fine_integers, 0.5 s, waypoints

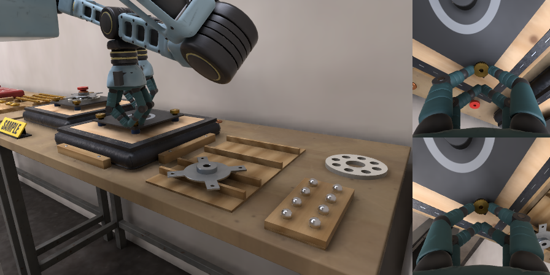R 261 -106 85, 0 0 -100, 48 -88 0, 18, tips 19 -17 130, 19 17 131, -19 5 126, -19 -5 126. L 440 56 85, 1 0 -100, -53 85 -1, 18, tips 19 17 130, 19 -17 131, -19 -5 127, -19 6 127. Base. Camera -182 -669 255, 76 58 -30, 60 -80 -3
26078,-10616,8483,30431,7739,22,1797,1898,-1685,13011,1857,1732,13088,-1857,536,12604,-1857,-530,12590,43986,5588,8489,-8660,30058,-32,1755,1913,1674,13018,1857,-1701,13076,-1857,-477,12650,-1857,576,12650,0,0,0

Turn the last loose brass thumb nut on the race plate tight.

27224,-11251,8578,25215,18711,-1,2715,1905,-2232,13004,1857,2313,13107,-1857,1139,12653,-1857,-1131,12640,42893,6415,8553,-18929,25029,83,2737,1905,2288,13029,1857,-2327,13096,-1857,-1080,12681,-1857,1184,12692,6,-56,-1
